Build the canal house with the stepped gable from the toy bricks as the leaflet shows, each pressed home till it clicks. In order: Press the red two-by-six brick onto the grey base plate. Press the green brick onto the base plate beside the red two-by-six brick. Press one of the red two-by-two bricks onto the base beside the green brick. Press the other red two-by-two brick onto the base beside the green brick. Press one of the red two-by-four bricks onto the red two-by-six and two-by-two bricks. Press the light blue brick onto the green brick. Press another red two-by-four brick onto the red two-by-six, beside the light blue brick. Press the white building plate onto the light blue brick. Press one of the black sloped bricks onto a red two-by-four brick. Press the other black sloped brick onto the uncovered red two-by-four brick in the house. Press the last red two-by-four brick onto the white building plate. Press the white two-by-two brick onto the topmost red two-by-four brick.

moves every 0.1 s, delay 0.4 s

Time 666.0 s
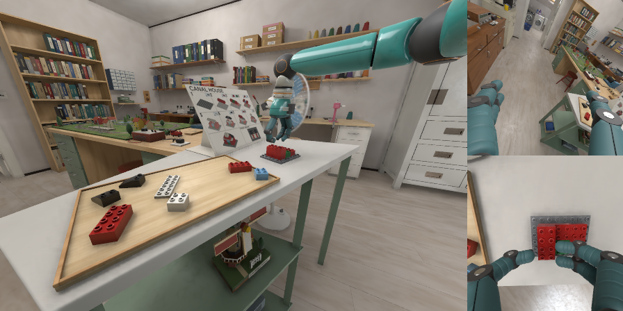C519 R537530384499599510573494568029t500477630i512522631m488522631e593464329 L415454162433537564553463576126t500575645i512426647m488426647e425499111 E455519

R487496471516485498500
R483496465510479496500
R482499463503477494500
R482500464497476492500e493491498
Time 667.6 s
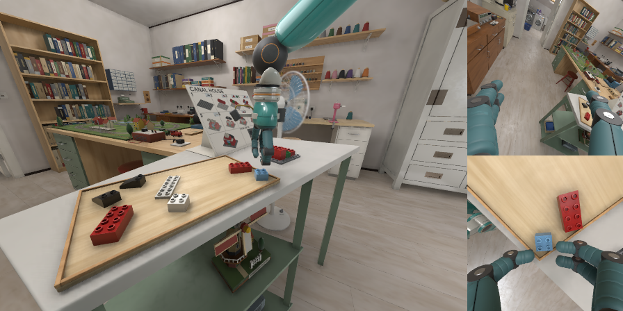C519 R517535344500600500495500600029t500476630i512523631m488522631e571427326 L415453162433537564553463576126t500575645i512426647m488426647e425499110 E455519

hold
R501505500
R501511501499500499500
R501513501
R500512501
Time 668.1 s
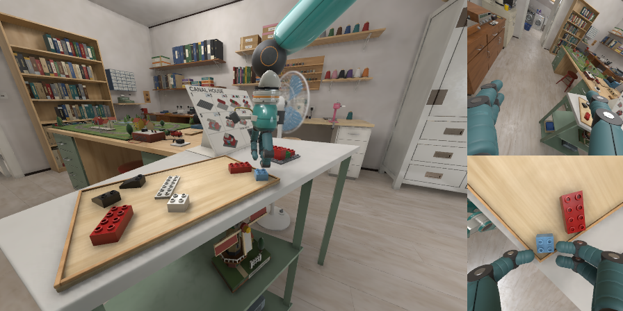C519 R517535344500600500494500600029t500476630i512523631m488522631e571427326 L415453162433537564553464576126t500575645i512426647m488426647e424499111 E455519

R500508500
R500505500
R500503500
hold
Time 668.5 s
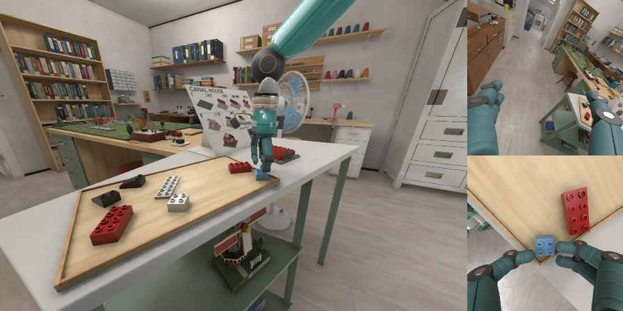C519 R518539344501600499495501600029t500476630i512523631m488522631e567428327 L415453162433537564553463576126t500575645i512426647m488426647e424499110 E455519

hold
Rt500502500i500498500m500498500
Rt500511500i500490500m500490500
Rt500502499i500499499m500499499
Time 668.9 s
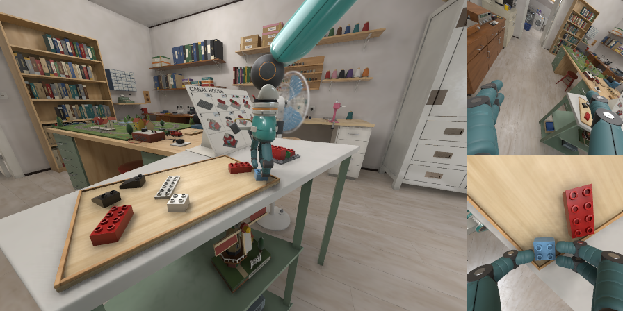C519 R518542344501600500495501600029t500476630i512523631m488522631e566429327 L415453162433537564553463576126t500575645i512426647m488426647e424499111 E455519

Rt500499500i500499500m500499500
Rt500499499i500498499m500498499
Rt500504497i500494498m500494498
Rt500501500i500499500m500499500
hold
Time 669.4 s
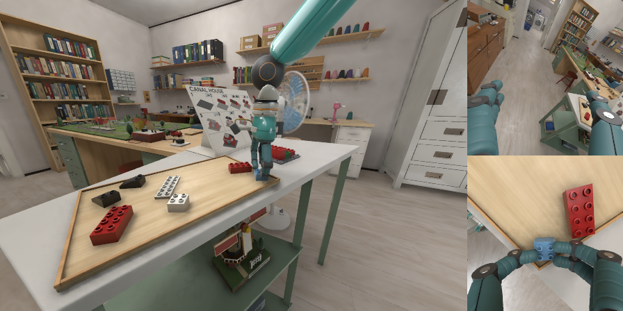C519 R518542344501600500495500600020t500481629i512519630m488518630e566429327 L415453162433537564553463576126t500575645i512426647m488426647e424499111 E455519

Rt500504499i500498499m500498499
Rt500508497i500494498m500494498
Rt500510495i500492497m500492497
hold
Rt500510494i500491496m500491496
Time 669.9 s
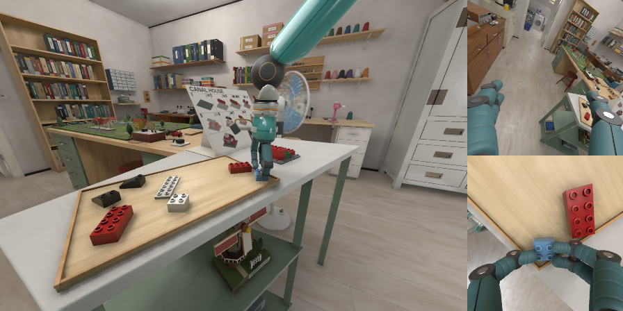C519 R518541344501600500495501600019t500481629i512517630m488517630e566429328 L415453162433537564553463576126t500575645i512426647m488426647e424499111 E455519

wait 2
R501486501500499500500
R502472502502498500500
R507470507507496502500e538504491
R512476513513494503500e554524493
R513483515515493503500e563554497
R510490514516493503500e554570498
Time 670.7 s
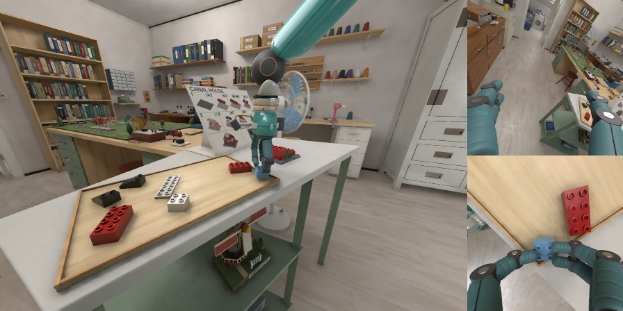C519 R518536344501600501493499600018t500481630i512517630m488517630e571428326 L415453162433537564553463576126t500575645i512426647m488426647e424499110 E455519

R509494514517494502500e539564495
R513494517519494500500e530547489
R516493523521491498500e524533486
R521493529520489494500e521523485
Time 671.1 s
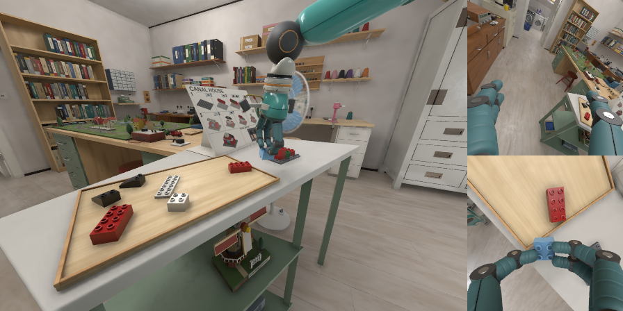C519 R522527351494598521483478596018t500481630i512517630m488517630e595448324 L415453162433537564553463576126t500575645i512426647m488426647e424498110 E455519

R524494535516487491500e514512487
R525497538507486488500
R524498538496487487500
R521500534486489489500
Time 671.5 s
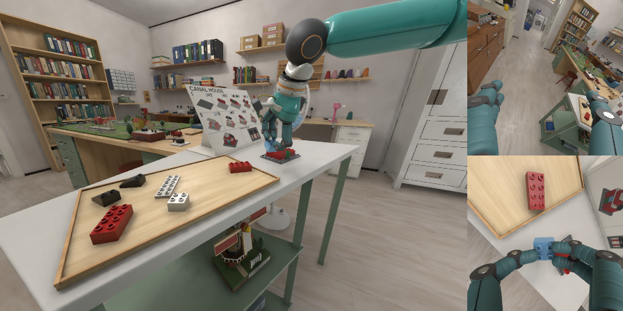C519 R529524361492588547471453583018t500481630i512517630m488517630e606464319 L415453162433537564553463576126t500575645i512426647m488426647e424498111 E455519

R516501528479491492500
R511502522479493495500
R508501516483495498500
R508501512486496498500
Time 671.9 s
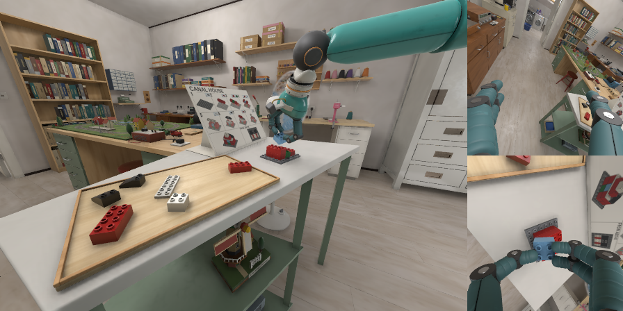C519 R540524377498590543448463577018t500481630i512517630m488517630e607462318 L415453162433537564553463576126t500575645i512426647m488426647e424498110 E455519

R508501511487497498500
R507502514489497499500
R505509514491497500500
R505515511491497500500
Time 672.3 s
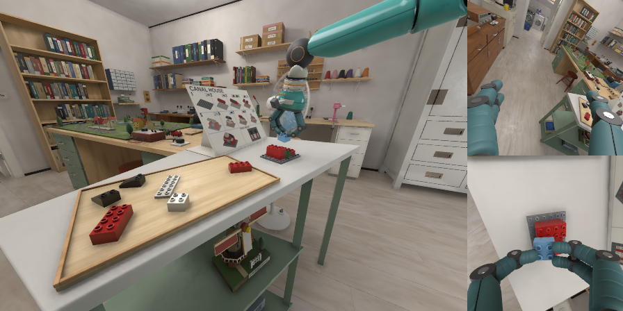C519 R544525383500599516440488579018t500481630i512517630m488517630e595447324 L415453162433537564553464576126t500575645i512426647m488426647e424498110 E455519

R503511507
R500505502498499501500
hold
R500500499500500500500
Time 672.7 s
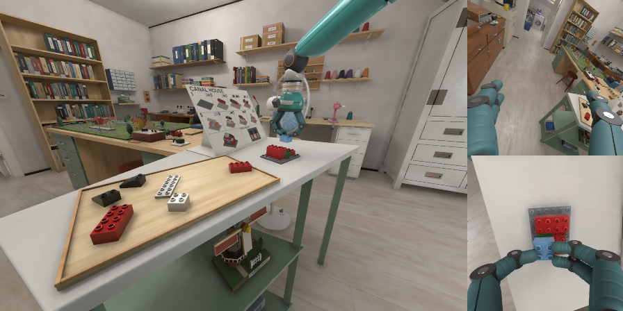C519 R547528389501600501437500577018t500481630i512517630m488517630e576436328 L415453162433537564553464576126t500575645i512426647m488426647e424498110 E455519

hold
R500503499
R500505498499500500500
R500508498
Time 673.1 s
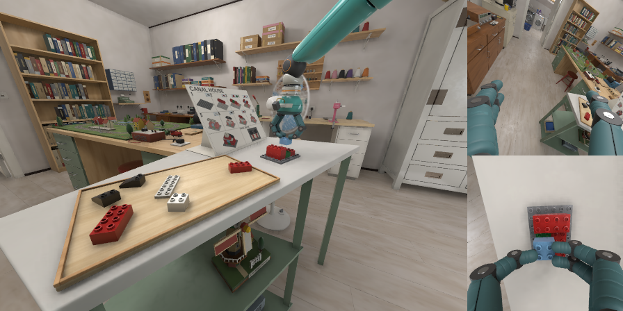C519 R547529389501600499436501577018t500481630i512517630m488517630e575437329 L415453162433537564553463576126t500575645i512426647m488426647e424498110 E455519

R500510499499500500500
R499510499
R499509499
R499507499
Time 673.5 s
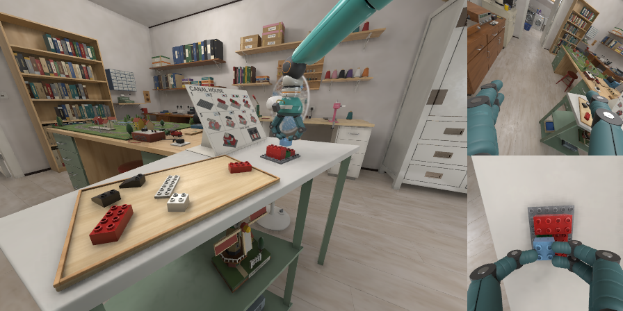C519 R547532388501600498436502577018t500481630i512517630m488517630e574437330 L415453162433537564553463576126t500575645i512426647m488426647e424498110 E455519

R499506499
R501503499
R502502497
R501502499
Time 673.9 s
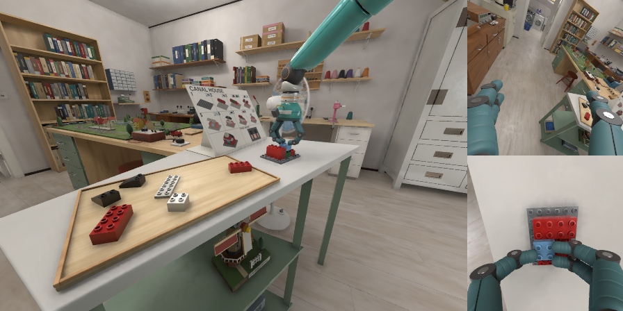C519 R547535388501600498436502577018t500481630i512517630m488517630e572438331 L415453162433537564553463576126t500575645i512426647m488426647e424498110 E455519

R499504502
R499509502
R500513500
R501512499
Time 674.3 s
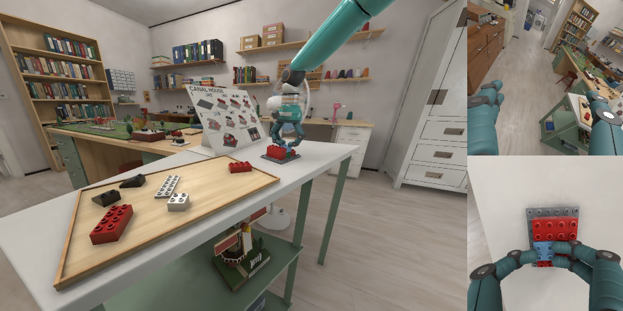C519 R547536387501600498436502577018t500481630i512517630m488517630e572438331 L415453162433537564553463576126t500575645i512426647m488426647e424498111 E455519

R501510498
hold
hold
R501505499
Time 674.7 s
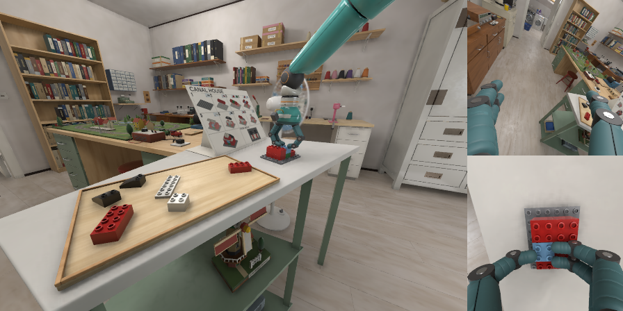C519 R547538388501600499436501577019t500480628i512516629m488516629e571439332 L415453162433537564553463576126t500575645i512426647m488426647e424498111 E455519

R501501499t500509497i500494498m500494498
R501499500t500503499i500498499m500498499
R500497500t500499500i500501500m500501500
Rt500497499i500502499m500502499
Rt500496500i500503500m500503500
Rt500498500i500504500m500504500
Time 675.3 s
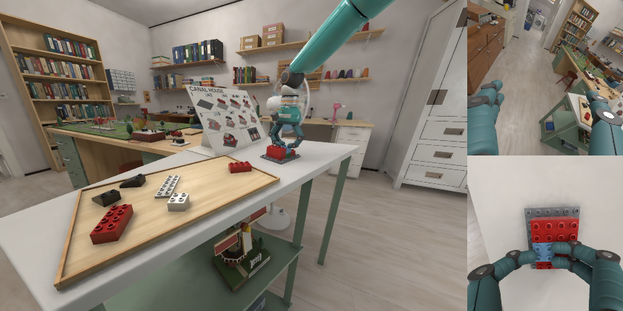C519 R547537388501600498436502577019t500480629i512516630m488516629e572439331 L415453162433537564553464576126t500575645i512426647m488426647e424498110 E455519

Ri500503501m500503501
Ri500503501m500503502
Rt500500501
R500498500t500499501i500502501m500502501
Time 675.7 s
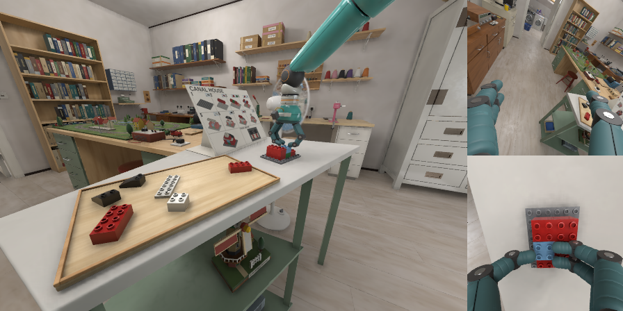C519 R547537388501600498436502577025t500477629i512519629m488519629e572439331 L415453162433537564553463576126t500575645i512426647m488426647e424498110 E455519

R498487498503501500500
R496477495506502500500i500501500
R494480493508502500500m500501500
R494491493509502500500
R493496493510502501500e529510492
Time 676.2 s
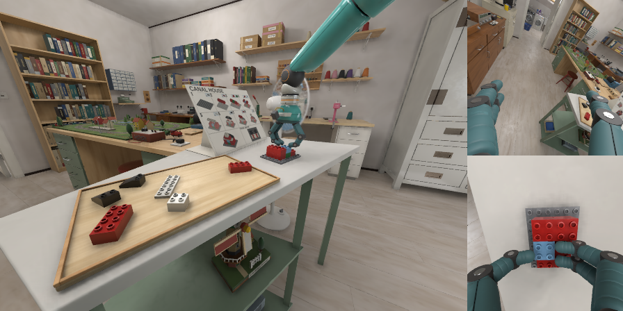C519 R547536388501600498436502577028t500477629i512522631m488522631e574437330 L415453162433537564553464576126t500575645i512426647m488426647e424498110 E455519

R495496492509502501500e539527492
R494497492510502501500e542548494
R488498492514502502500e535551494
R486498491518503502500e527540491
